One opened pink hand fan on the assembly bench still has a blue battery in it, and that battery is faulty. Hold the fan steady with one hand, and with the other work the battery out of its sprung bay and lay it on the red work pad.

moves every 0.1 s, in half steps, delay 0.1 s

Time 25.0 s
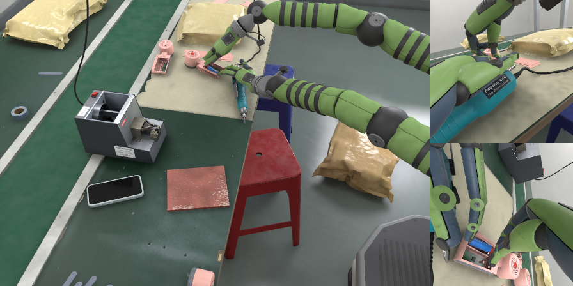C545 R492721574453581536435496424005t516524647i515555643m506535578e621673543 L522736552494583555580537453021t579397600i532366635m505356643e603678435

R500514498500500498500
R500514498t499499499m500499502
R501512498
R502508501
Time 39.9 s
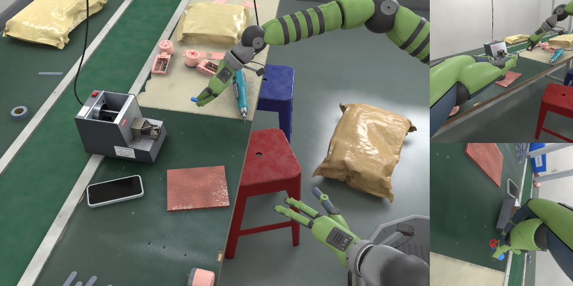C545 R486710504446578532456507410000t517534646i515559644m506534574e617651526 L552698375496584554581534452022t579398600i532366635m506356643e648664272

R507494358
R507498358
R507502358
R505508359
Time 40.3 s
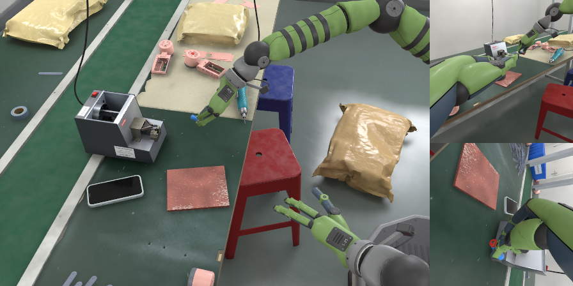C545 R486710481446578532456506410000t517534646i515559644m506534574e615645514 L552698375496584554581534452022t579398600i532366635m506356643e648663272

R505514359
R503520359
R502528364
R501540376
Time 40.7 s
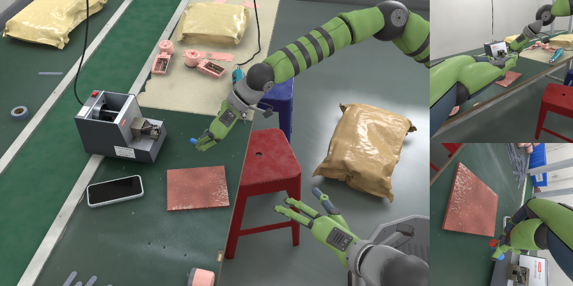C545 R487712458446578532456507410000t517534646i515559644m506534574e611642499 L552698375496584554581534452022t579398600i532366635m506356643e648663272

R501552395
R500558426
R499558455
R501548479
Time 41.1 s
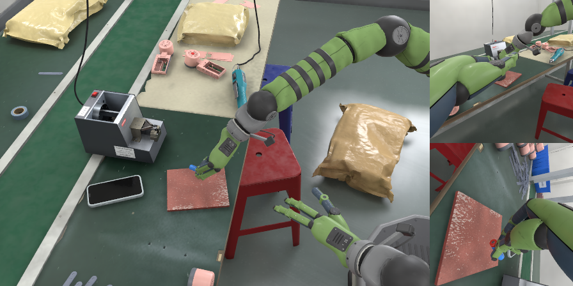C545 R487720439446578532456507410000t517535646i515559644m506534574e608646485 L552698375496584554581534452022t579398600i532366635m506356643e648663272

R502538493t500503500
R503524497
R502516500
R502510501
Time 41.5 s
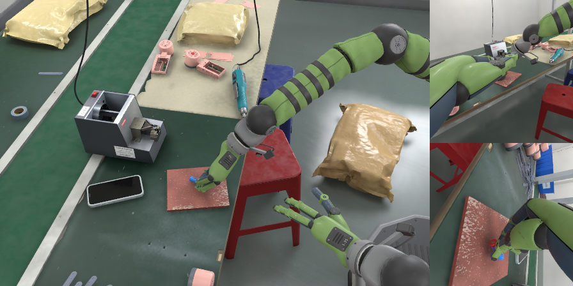C545 R486727437446578532456506410000t517534646i515559644m507534574e606648482 L552698375496584554581534452022t579398600i532366635m506356643e648663272

hold
hold
R502500501
Rt499504500m500501497
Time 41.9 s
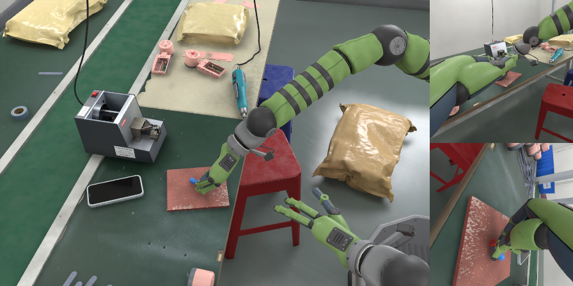C545 R486728437446578532456506410000t517534646i515559643m507534574e606649482 L552698375496584554581534452022t579398600i532366635m506356643e648663272

Rt499505500i500495499m500500496 L502498501
Rt500503500i500497500m500500498
Rt500499500i501500500m500500501
Ri500501500m500500501
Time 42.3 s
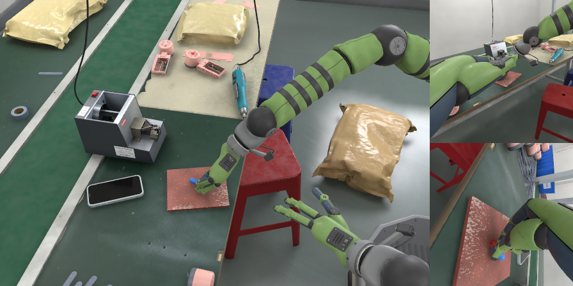C545 R487728437446578532456506410000t517535646i515559644m506534573e606649482 L552698375496584554581534452022t579398600i532366635m506356643e648663272

Rt500498500i500502499
Rt500497500i500502499
Rt500496501i500503500
Rt499484501i500508501m500500502
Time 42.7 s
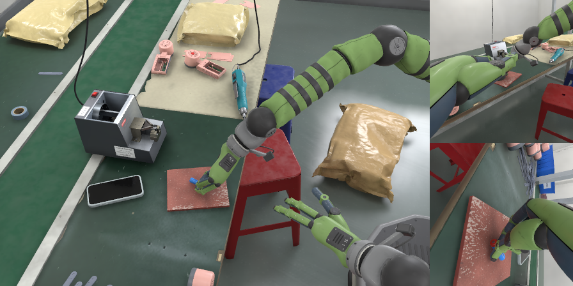C545 R487728437446578532456506410000t517533646i515561643m506534574e606649482 L552699375496584554581534452022t579398600i532366635m506356643e648663272

Rt498474499i500513500m500500503
Rt497467497i500518500
Rt497478497i500517500m501500503
Rt499495499i501513500m501500503
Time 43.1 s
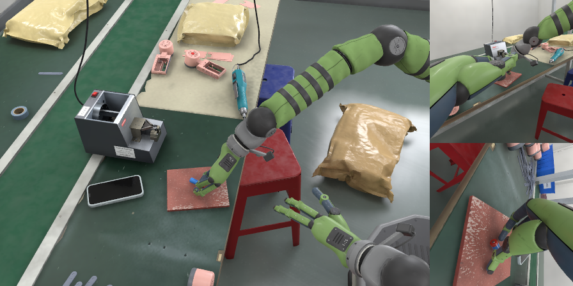C545 R486728437446578532456506410031t516508646i515574643m506534577e606649482 L552699375496584554581534452022t579398600i532366635m506356643e648663272

Rt500505501i501508500m500500503
hold
hold
Ri500501501
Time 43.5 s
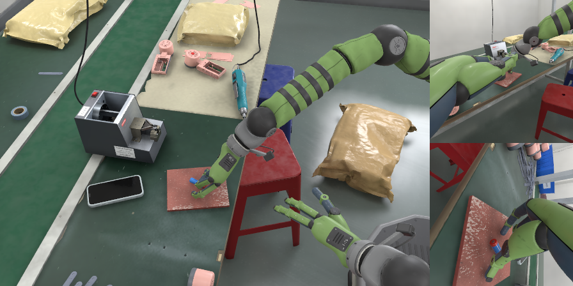C545 R486728437446578532456506410041t516504646i515586643m506534580e606649482 L552699375496584554581534452022t579398600i532366635m506356643e648663272

Ri500500501
hold
Ri500499501
Ri501499500
Ri501498500
Ri501498500
Ri501497500
hold
Ri501497500
Ri500497500
hold
Ri500497500
hold
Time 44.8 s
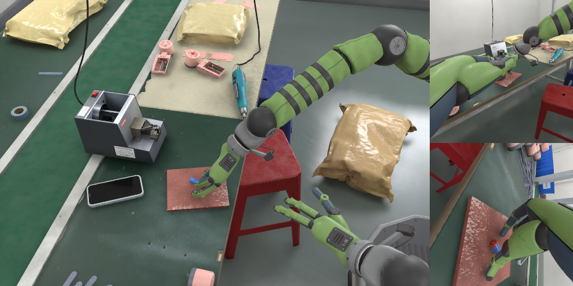C545 R486728437446578531456506410038t516504646i515581644m506534580e606649482 L552699375496584554581534452022t579398600i532366635m506356643e648663272

Ri501498500
Ri501498500
hold
hold
hold
hold
hold
Ri501499500
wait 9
Ri501500500
hold
hold
hold
hold
hold
hold
hold
R502498501
R502494501
R502486501
R504470501
R507448502i499499500
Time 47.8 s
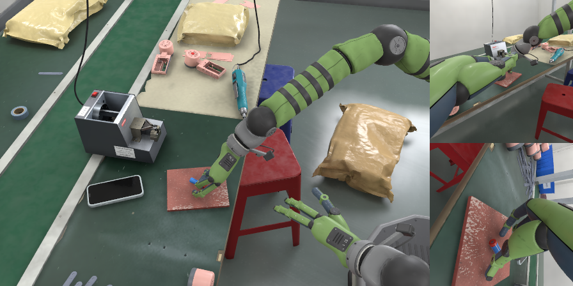C545 R487727437446578532456506410038t516504646i516581644m506534580e606649482 L552699375496584554581534452022t579398600i532366635m506356643e648663272

R522426505i499498500
R541402508i499497500e535432526
R558398510i500496500 Le496508499
R565410515
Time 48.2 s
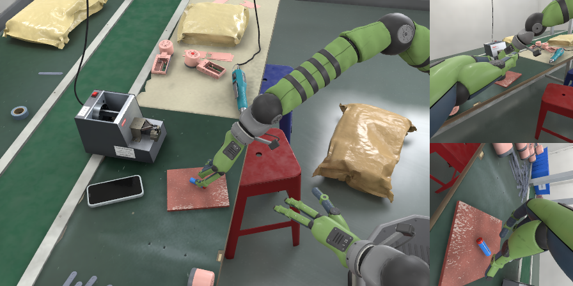C545 R490715437446578532456506410037t516504646i515579644m506534580e610642484 L552698375496584554581534452022t579398600i532366635m506356643e648663272

R561432514
R552452512
R537468509
hold
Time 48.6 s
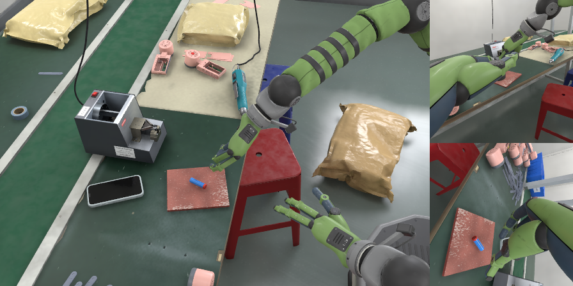C545 R499705439446578532457506410036t516504646i515576644m506534580e618630488 L552698375496584554581534452022t579398600i532366635m506356643e648664272

R511492503
hold
hold
hold
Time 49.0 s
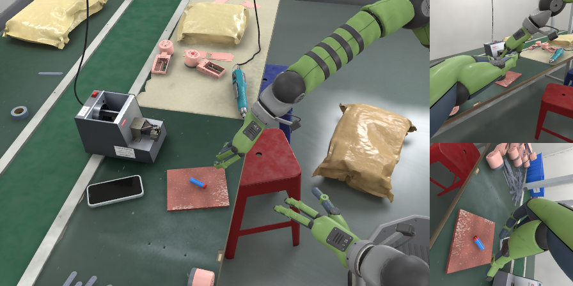C545 R501704440446578532456506410036t516504646i515576644m506534580e620627489 L552699375496584554581534452022t579398600i532366635m506356643e648664272

hold
hold
hold
hold
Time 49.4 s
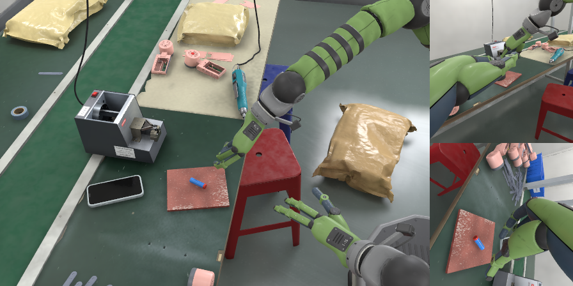C545 R501703440446578532456506410036t516504646i515576644m506534580e620627489 L552699375496584554581534452022t579398600i532366635m506356643e648664272

hold
hold
hold
hold
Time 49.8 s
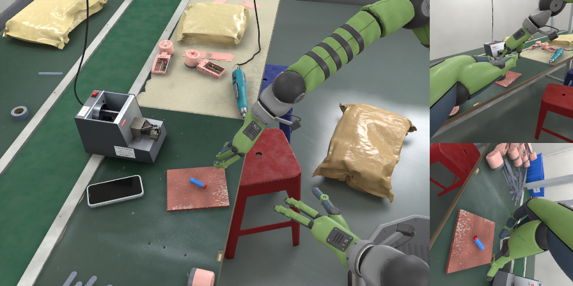C545 R501703440446578532456506410036t516504646i515576644m506534580e620627489 L552699375496584554581534452022t579398600i532366635m506356643e648664272

done
